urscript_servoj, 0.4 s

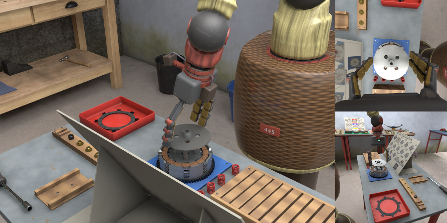R joints 6 7 42 102 -29 34 -66, 473 -119 108, -6 -27 -96, -100 8 4, 112. Torso joints 271. Camera 1154 331 620, -71 -51 -49, -57 82 -3
servoj([0.0975, 0.1184, 0.7372, 1.7858, -0.5093, 0.5917, -1.1555])
rq_move(38)
set_torso([0.271])

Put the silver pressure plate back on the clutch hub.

servoj([0.1132, 0.1410, 0.7590, 1.7694, -0.5471, 0.5655, -1.1316])
rq_move(61)
